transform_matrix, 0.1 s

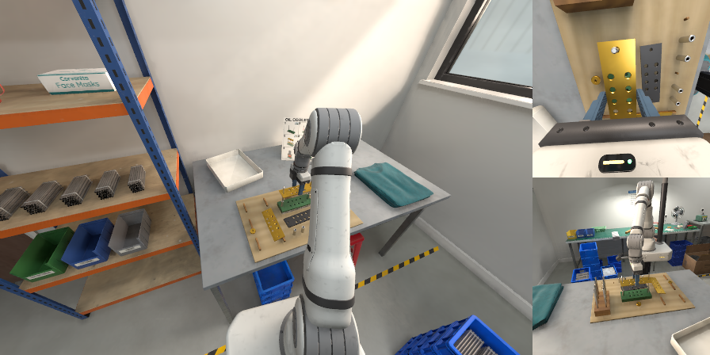R 599 -159 952, 0 1 -100, -99 -13 0, 54. Base. Camera 7 132 1559, 75 -17 -64, -22 -98 0
matrix: 0.134 -0.991 -0.002 0.599 -0.991 -0.134 0.008 -0.159 -0.008 0.001 -1.000 0.952; gripper: 0.054
base: 0.000 0.000 0.000

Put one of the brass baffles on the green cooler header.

matrix: 0.135 -0.991 -0.004 0.599 -0.991 -0.135 0.008 -0.159 -0.008 0.003 -1.000 0.921; gripper: 0.043
